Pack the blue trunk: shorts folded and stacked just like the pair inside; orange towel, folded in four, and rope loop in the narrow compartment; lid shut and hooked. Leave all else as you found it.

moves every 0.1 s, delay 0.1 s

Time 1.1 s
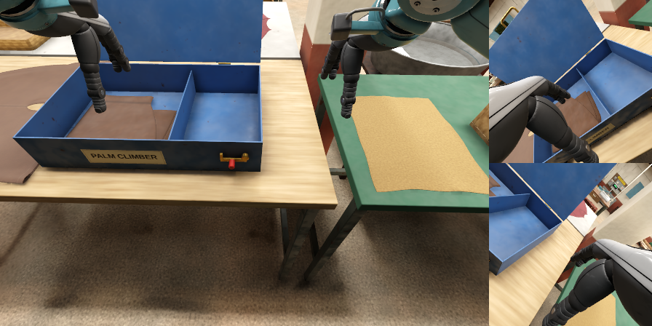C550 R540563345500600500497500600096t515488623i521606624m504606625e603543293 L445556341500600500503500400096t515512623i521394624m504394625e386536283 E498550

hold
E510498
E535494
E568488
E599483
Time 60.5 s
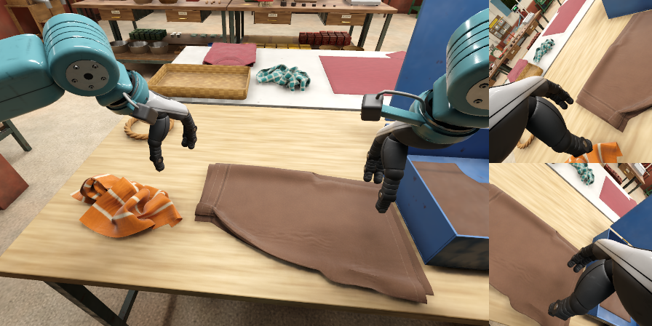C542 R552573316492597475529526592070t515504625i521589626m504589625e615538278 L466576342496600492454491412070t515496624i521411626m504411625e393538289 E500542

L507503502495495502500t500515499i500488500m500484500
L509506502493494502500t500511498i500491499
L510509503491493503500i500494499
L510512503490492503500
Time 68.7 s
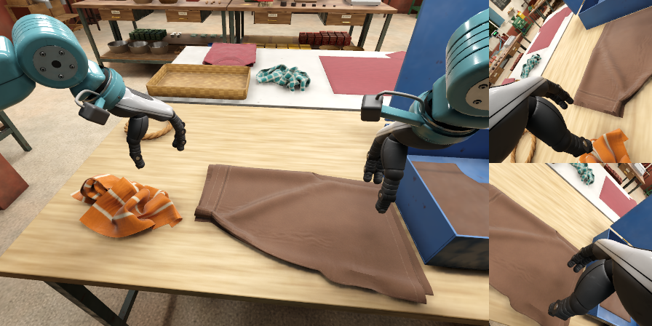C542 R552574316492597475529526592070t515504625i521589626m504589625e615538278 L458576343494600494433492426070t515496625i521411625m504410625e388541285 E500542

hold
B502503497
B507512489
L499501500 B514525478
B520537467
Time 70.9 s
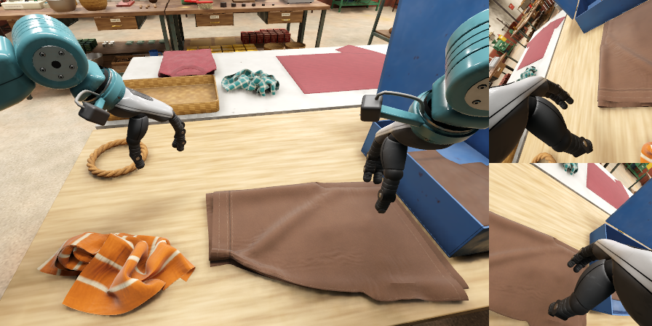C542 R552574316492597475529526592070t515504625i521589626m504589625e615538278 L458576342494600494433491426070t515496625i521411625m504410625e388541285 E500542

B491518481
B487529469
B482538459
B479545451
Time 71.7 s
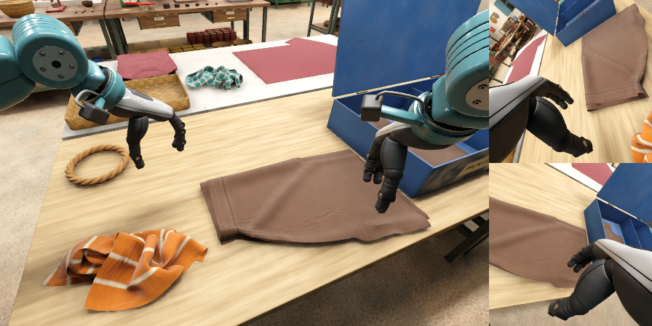C542 R552574316492597475529526592070t515504625i521589626m504589625e616538283 L458576342494600494433491426070t515496625i521411625m504410625e389541284 E500542

B475557437
B476554441
B478549447
B481542455
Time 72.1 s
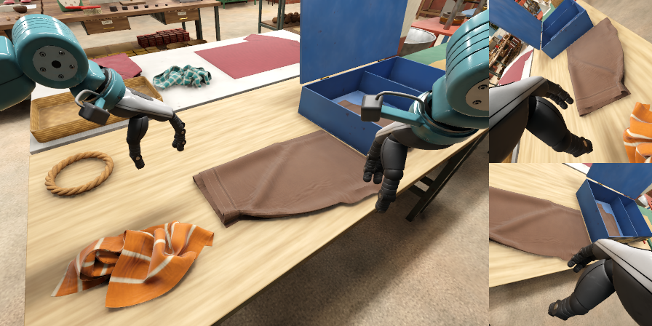C542 R552574316492597475529526592070t515504625i521589626m504589625e616538282 L458576342494600494433491426070t515496625i521411625m504410625e389541285 E500542

B485533463
B489523474
B493513485
hold
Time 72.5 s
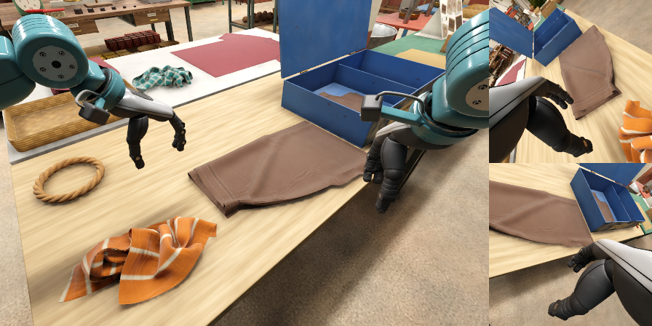C542 R552574316492597475529526592070t515504625i521589626m504589625e615538279 L458576342494600494433491426070t515496625i521411625m504410625e389541285 E500542

hold
hold
hold
hold
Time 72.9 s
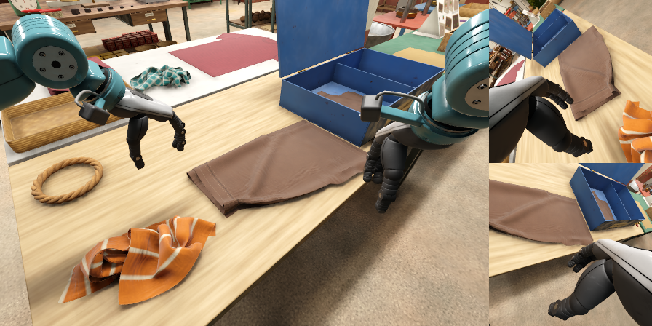C542 R552574316492597475529526592070t515504625i521589626m504589625e615538278 L458576342494600494433491426070t515496625i521411625m504410625e388541285 E500542

hold
hold
R495500501501500500500t500503500i500497500m500495500 L500500501t500497500i500504500m500504500
R489500503502501500500t500509500i500491500m500490500 L499501503500501499500t500491500i500510500m500510500
R482501505503501501500t500511500i500489500m500489500 L499502505t500496500i500503500m500501500
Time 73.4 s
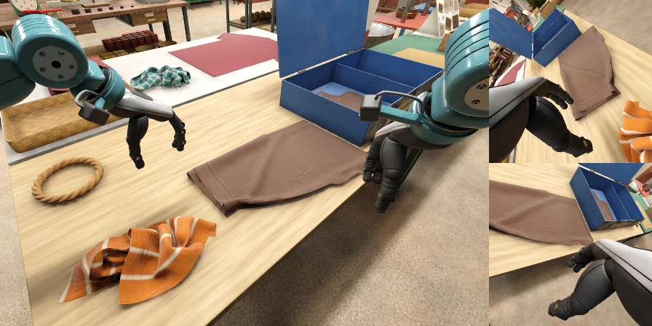C542 R551574316492597476529525592069t515505625i521589626m504588625e614538279 L458576343494600494433491426069t515495625i521412625m504411625e388541285 E500542

R476501507504501501500t500509500i500496500m500495500 L498503507500501499500t501482498i499511499m500506499
R471502508505502501500t500503500i500496500m500497500e480496518 L499504509500502498500t500499500i500503500m500504500
R468503509505502502500t500498500i500499500m500499500e478490517 L499506510501502498500t500499500m500502500
R468504509506502502500t500504499i500494499m500497499e478491516 L499507510501502498500m500502500
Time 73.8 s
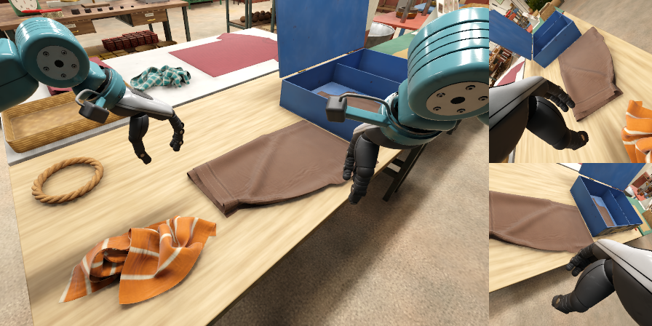C542 R540574320491598482531520593049t515515625i521579626m504578625e605536287 L458578346497600494431493428048t515484624i521422625m504420625e389542286 E500542

R469505509506502502500t500501500i500499500m500499500e475498517 L499507510500502498500
R469507510506502502500t500506500i500496500m500498500e476501516 L500508510500502497500
R469507510506502502500t500499500i500501500m500501500 L500509510500502498500
R470508510506502502500t500499500m500501500 L501509510501502498500
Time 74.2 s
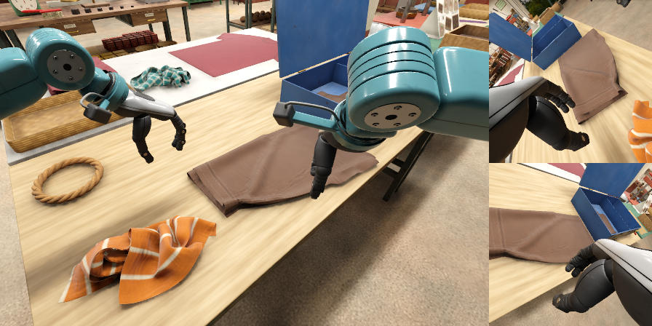C542 R529576324488599489533514593045t515517624i521576625m504577625e598535292 L458581349499600494429495430050t515486625i521421625m504421625e390544287 E500542

R471509510506502502500 L502510510501503498500
R472510510506502501500 L502511510500503498500
R473509510506502501500 L502511510500502498500
R474509510506502502500 L502511509500502498500
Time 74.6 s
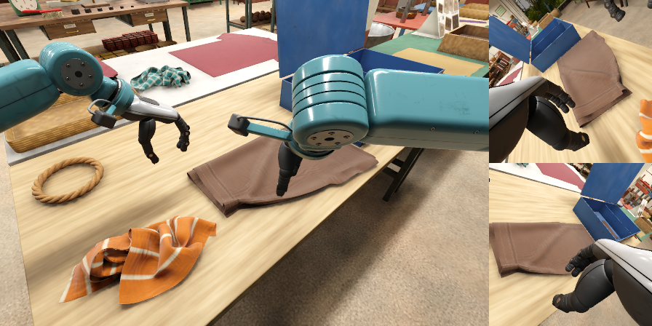C542 R516580328486599498535507593046t515516624i521577625m504577625e587537298 L458585354502600494426498433050t515486625i521421625m504421625e392547288 E500542

R475511510506502502500 L503511509501502498500
R475513511505504502500 L504512511501503498500
R474514512504507502500e470506507 L505513511500504498500
R473516513504508502500 L506514512500505498500
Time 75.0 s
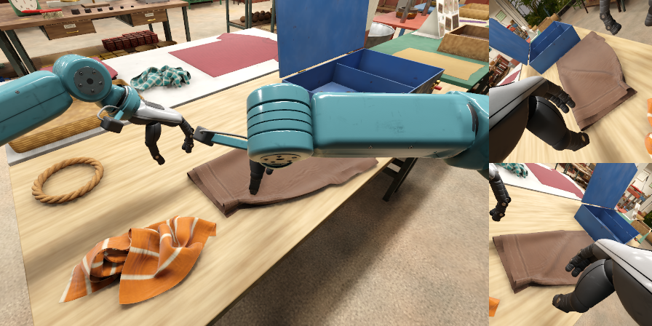C542 R505585333484598507539500592046t515516624i521577625m504578625e576541301 L460590358505600495424500435050t515486625i521421625m504421625e395550290 E500542

R473518513504508501500 L507515513500505498500
R475521513504509502500 L508516514500505498500
R476523513504509502500 L508517513501505498500
R478525511504508502500 L507519511501505498500
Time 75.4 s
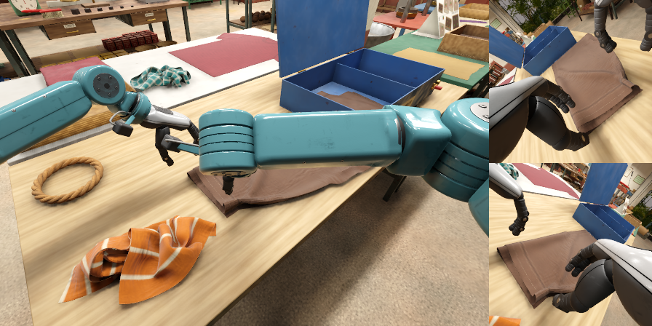C542 R494592339483598514550497586046t515516624i521577625m504578625e562545303 L463595363507600494419502441050t515486625i521421625m504421625e401554294 E500542

R481526509504508502500 L506520509500505498500
R486526507503507502500 L504522506500504499500
R490527505503506501500 L503523504501504499500
R493526502502504501500e488522495 L501523502
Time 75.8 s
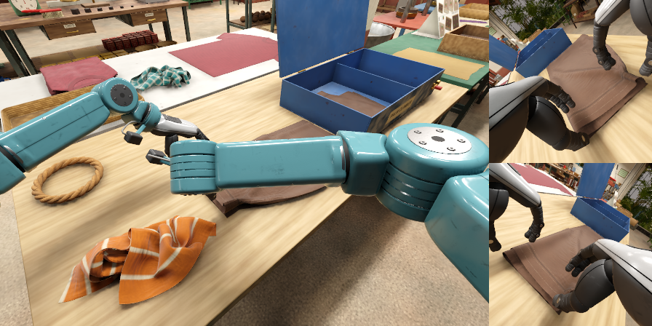C542 R486603344483596520560494580046t515516624i521577625m504578625e551552302 L465604367509599493415504447050t515486625i521421625m504421625e407558296 E500542

R495524501e493521495 L500522501
R499520501e497516496 L500518500
R500514500e499511497 L500513500
R499507499e499508498 L500507499
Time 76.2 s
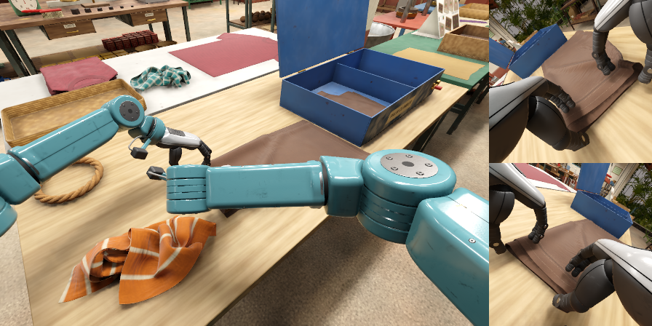C542 R484613345483596523563493577046t515516624i521577625m504578625e547560301 L466613368510599494414505449050t515486625i521421625m504421625e410563296 E500542

hold
R500500500
hold
hold
R500501500
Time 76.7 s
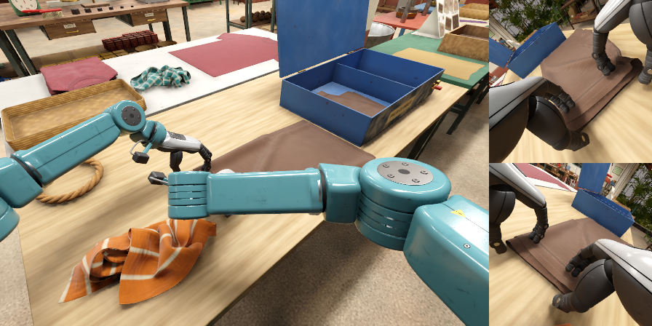C542 R484615344482596523563493577046t515516624i521577625m504578625e547562300 L466615367510599494414505449050t515486625i521421625m504421625e410564296 E500542

R500502500 L500501501
R500503500 L500503500
R500503500 L500504500
R500504500 L500504500
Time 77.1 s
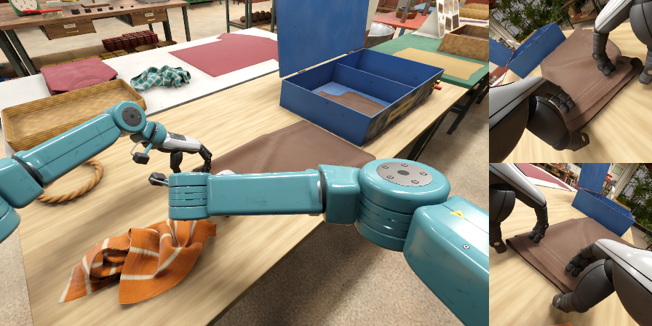C542 R484616344482596523563493577046t515516624i521577625m504578625e547562300 L466616367510599494414505449050t515486625i521421625m504421625e410564296 E500542

R500505500 L500504500
R500505500 L500504500
R500504500e500506498 L500504500
R500504500m500500501e500509497 L500504500
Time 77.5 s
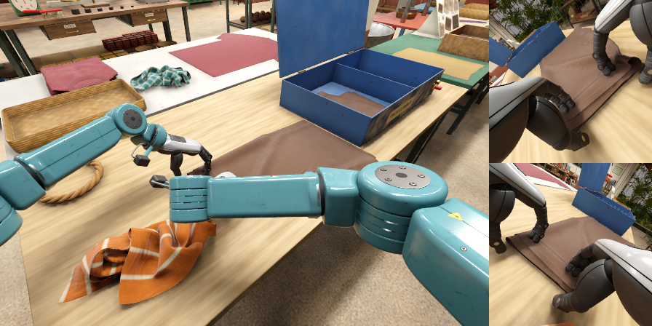C542 R484617345483596523563493577046t515516624i521577625m504577625e547563300 L466617368510599494414506449050t515486625i521421625m504421625e410565296 E500542

Re500509497
R500504500 L500503500
R500504500499500500500
hold
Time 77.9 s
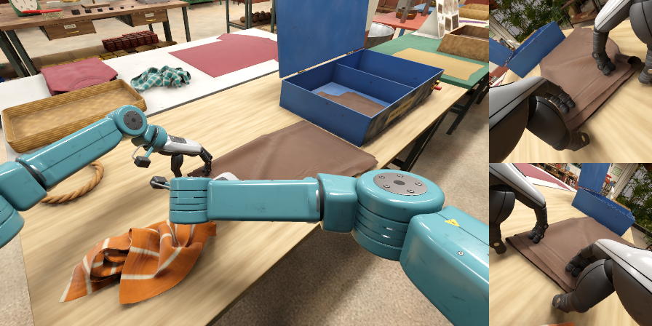C542 R484617345483596523563492577046t515516624i521577625m505577625e547566299 L466618368510599495414506449050t515486625i521421625m504421625e411565296 E500542

Rm499501501 Lm499499501
Rm499501502
R500503501t500505500i500495500m500496501 Lt500495500i500505500m500504501
R501503502500500500500 L501503501499500500500
R502504502t500505500i500495500m500495500 L502503502500500499500t500495500i500505500m500505500
R501504502501500499500t500504500i500496500m500495500 L502503501500500499500t500495500i500505500m500505500
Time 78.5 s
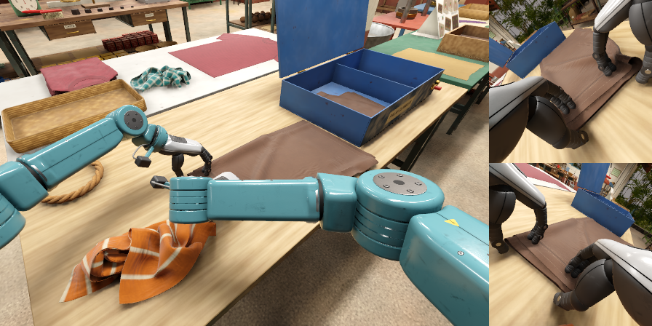C542 R484617345484596524563491577038t515520625i521573625m505574625e547566299 L466617368511599495414507449043t515482625i521425626m504424625e411565296 E500542

R501503502t500504500i500496500 L501503501500500499500t500496500i500506500m500505500
R501503502501500499500t500504500i500496500m499496501 L502503501500500499500t500496500i500506500
R502503503t500505500i500496500 L502503501501500499500t500496500i500506500m500504500
R502503502501500499500t500505500i500496500m500496501 L502503501501500499500t500495500i500506500m500504501
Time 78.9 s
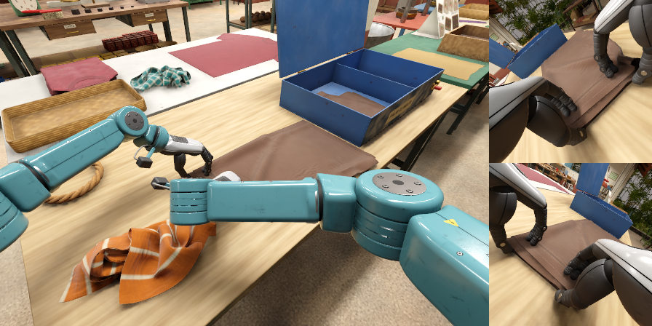C542 R485617346486595526563489577029t515524625i521568625m504569625e547566299 L467618369513599496415509449032t515478625i521431626m504430625e412566296 E500542

R502503502t500505500i500496500m500496501 L501503502t500495500i500506500m500504501
R502503503t500505500i500495500m500496501 L502503502t500495500i500507500m500504501
R502503503t500505499i500495500m500496500 L502503501t500495499i500507499m500505500
R502503503t500506499i500495500m500496500 L502503501t500494499i500508499m500505500
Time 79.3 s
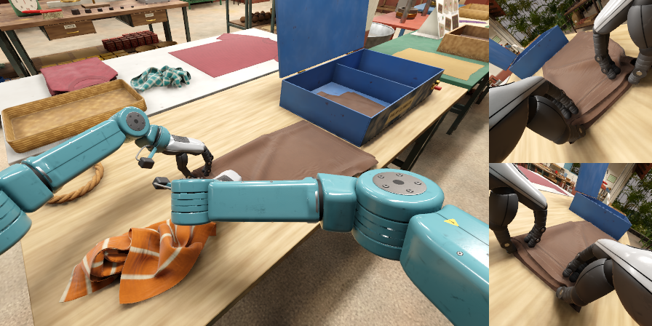C542 R486617347486595527563487577018t515530625i521562625m504563625e547566299 L469618370514599497415511449022t516473625i521437626m504435625e412567296 E500542

R502503503t500505500i500495500m500496501 L502503502i500507499m500505500
R503503503i500495500 L502503502i500506500m500505500
Rt499505500i500495500m500497501 L502503501t499496500i500506500m500504500
R501504502t499507500i500494500m500496501 L501504501i500506499m500504500
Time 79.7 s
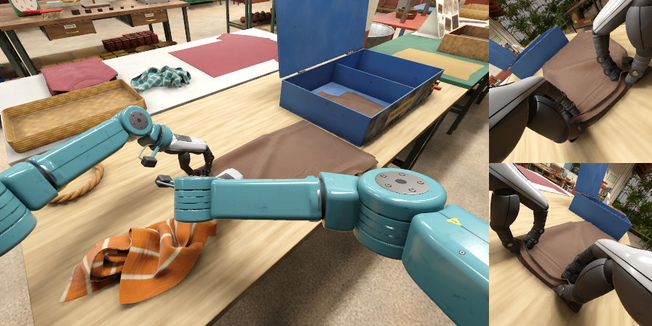C542 R487617348486595527563487577011t516532625i521557626m505559625e548566299 L470617370514599497415511449012t516469624i521444626m504440625e414566297 E500542

Rt499508499i500494499m500498500 L501504501t499495500i500507499m500505500
Rt499502499i500493499m500501500 Lt499499500i500507499
Ri500493499 Lm500505500
Rt499504499 Li499505498m500503500
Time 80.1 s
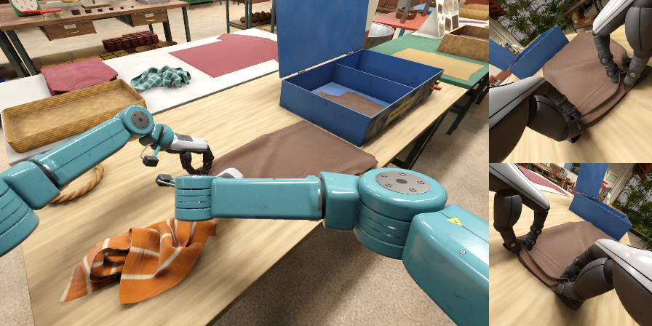C542 R487617349486595527563487577007t516533625i521551626m505558624e548566299 L470617371514599497415511449007t516470625i522451625m504444625e415566297 E500542

Rt500521493i499490495m500496498 Lt501480494i498510496m500505498
Rt503536484i497481490m500491496 Lt503465486i497518491m501509495
Rt505545475i497474484m500487494 Lt505455477i497525485m501513493
Rt505542476m500489495
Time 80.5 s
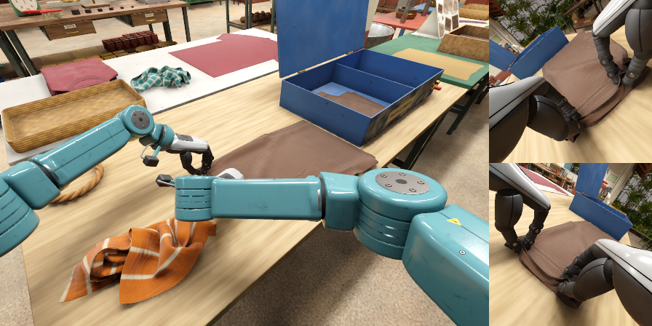C542 R487617349486595527563487577001t516537625i522551625m504555623e548566299 L471617371514599497415511449001t516467625i521453625m505448624e415566297 E500542

Ri496473485 Li496527484
Lt505458477m500510495
hold
Ri497472484m501490496 Lt505457477i496528483m500511494
hold
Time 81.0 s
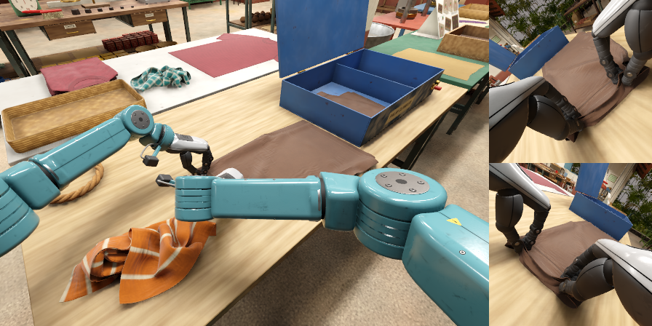C542 R487617349486595527563487577000t515538624i521552626m504554623e548566299 L471617371514599497415511449000t516465624i521452625m504450623e415566297 E500542

hold
R501502500 L498502501
R502499501 L499500502
R502496501 L499497502
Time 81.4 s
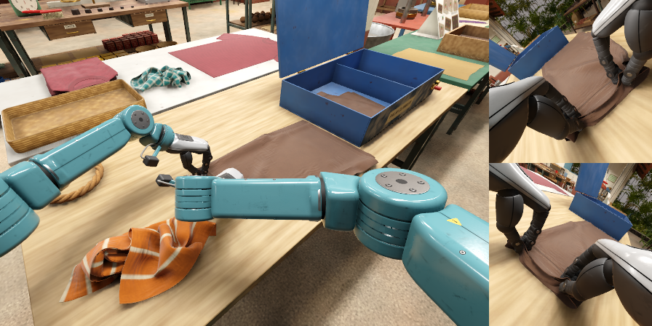C542 R487617349486595527563487577000t515538624i521552626m505554623e548566299 L471617370514599497415511449000t516465625i521451625m502451623e415566297 E500542

R503493502 L501493502e499493502
R503489502 L502489503m503509496
R503487502 L502487503
R503486502t507540477 L503486502
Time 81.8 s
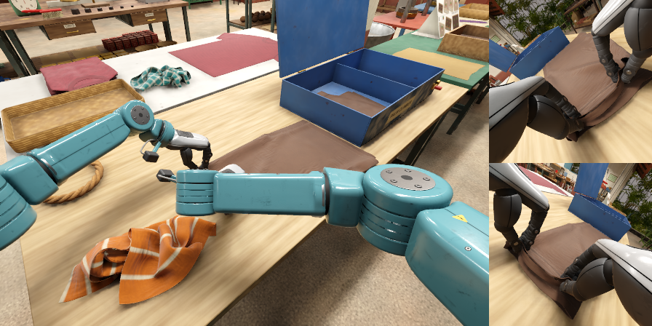C542 R488614349486595527563488577000t514539624i521552626m505554624e549564300 L471614371514599496415510449000t516465625i521451625m503453622e415564298 E500542

R503486503 L503486502t505457476m502508495
R503487503 L503486503
R503487503 L503486503
R503487502e504490503 L503486502
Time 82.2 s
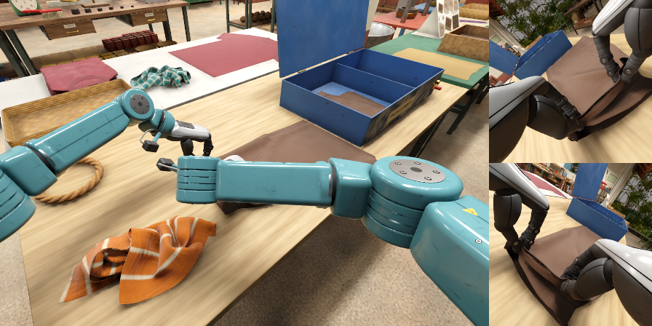C542 R489608350486595527563488577000t513541623i521552626m504554624e551562301 L472608372514599496415510449000t516465625i521451625m503453623e415561299 E500542

R503486502 L503486502
R503488502 L502488502
R502490502 L502490502
R502492501 L501492502
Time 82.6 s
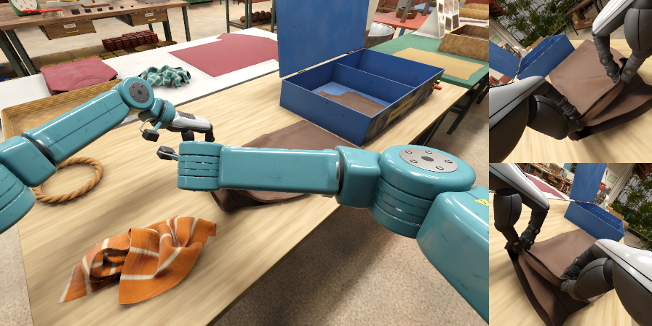C542 R490602351486595527563488577000t513541623i521551626m504554624e552558302 L474603373514599496415510449000t516465625i521451625m503453623e416558299 E500542

R501494501 L501494502
L501497501
hold
R500500500
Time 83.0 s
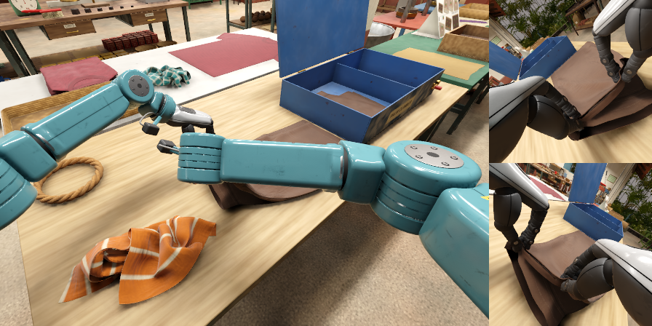C542 R491600351486595527563488577000t513541623i521551626m504554624e553557302 L474600373514599497415510449000t516465625i521451625m503453623e417557300 E500542

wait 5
R499501500501499500500 L500499500
R499501499503499499500 L500497500
R498502498505499498500 L500495500500500499500
R497503498507499498500 L500494501
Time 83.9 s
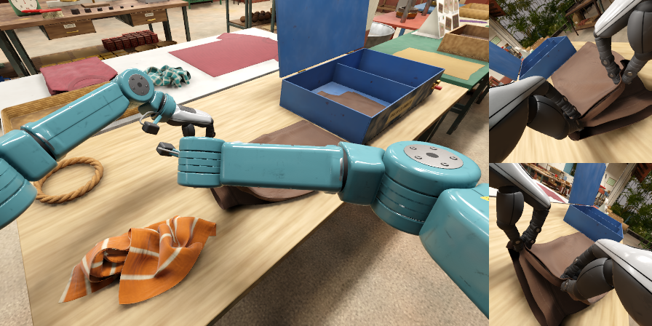C542 R490600351487594530562484577000t513541623i521551626m504554624e552557302 L474599373514599496415511449000t516465625i521451625m503453623e417556300 E500542

R496504498508498498500 L500494501501500499500
R496505498509498497500 L501492501
R496505498510498497500 L501492501
R496505498510498497500 L501491501500500499500
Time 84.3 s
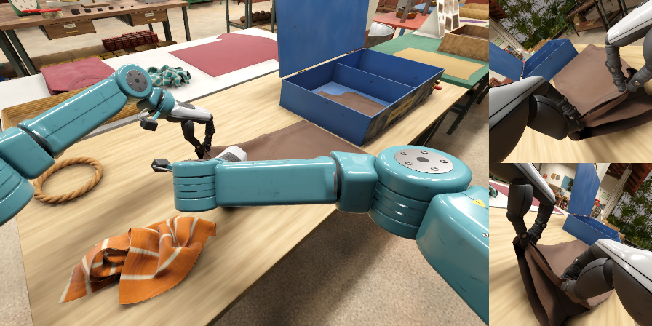C542 R489602351489591540559473576000t513541623i521551626m504554624e551558301 L475597374515599497415512449000t516465625i521451625m503453623e417556300 E500542

R497505498510498497500 L501491502
R496505497509498497500e495512496 L501491502501500499500
R496504497508498497500e496514495 L501492501
R497504497507498497500e497513496 L500493501
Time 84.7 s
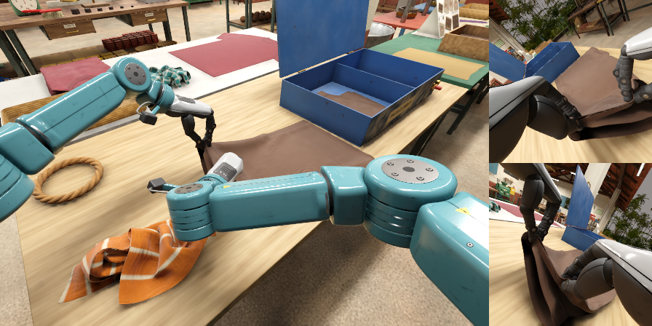C542 R488603351492585552556461573000t513541623i521552626m504554624e549561300 L475593374517599498415513449000t516465625i521451625m503453622e417555300 E500542

R498504498506499498500e498510497 L499494502
R499504498504499498500e499509497 L499496502
R500503499
L499497501
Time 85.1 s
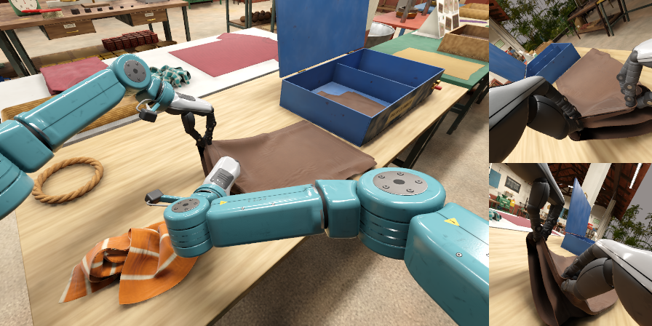C542 R487604351493580559553453570000t513541623i521552626m504554624e548566299 L476592374517599498415513449000t516464625i521451625m503453622e417554301 E500542

hold
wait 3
R500503497t507533482i497477487m500493496
R500504497t504509495i499497497m500506500e500508498
R499504496t502480501i500521500m500517501e500511496
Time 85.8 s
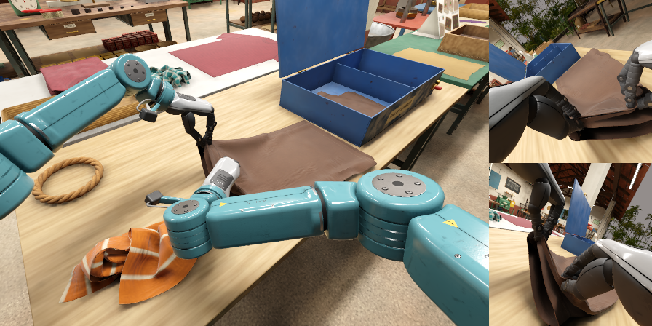C542 R486604350493580559553453570000t513542623i522552626m504555624e548566299 L476592374517599498415513449000t516464625i521451625m503453622e417554301 E500542

R499504496t502469502i499524500m500521502e500510496
R499502497t501467501i499527499m500520501e499508497 L499498501500500499500
R499501498t500484500i500515499e499508497
R498501498i500505500e499508497 L500500500500500500500
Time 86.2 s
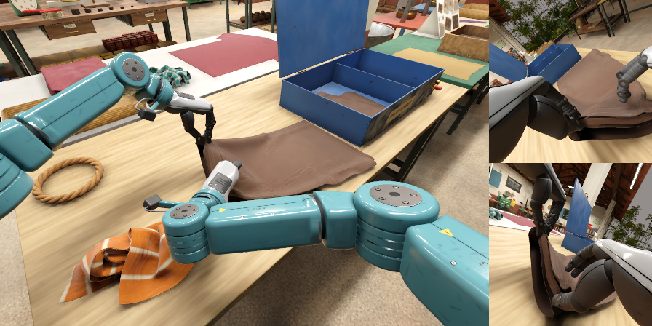C542 R486605349493581559553453571051t516513625i521580625m504578625e548570297 L475591375518598498415514449000t516464625i521451625m503453622e417554301 E500542

R498501498t500501500e498507497
R498502497t500501500e499507496
R498502498e499507496
R498502498e498508496
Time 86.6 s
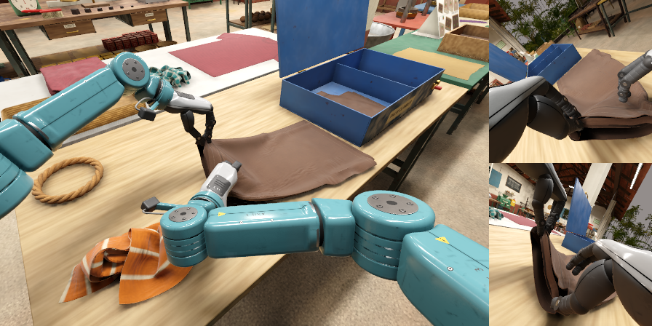C542 R485606348493581558553453571055t515512624i521582626m504581625e547573296 L475591375517598498415514449000t516464625i521451625m503453622e417554301 E500542

R498502498e499508496
R499501498
R499502497
R498502497
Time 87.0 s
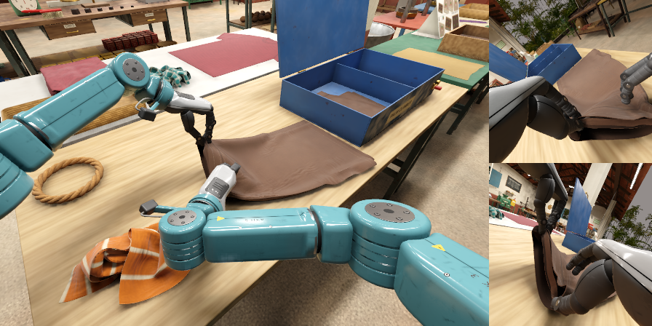C542 R485607347493581559553453571054t515512624i521581626m504581625e547576295 L475591375517598498415514449000t516464625i521451625m503453622e417554301 E500542

R498502497
R498501498
R498501498
R499501498
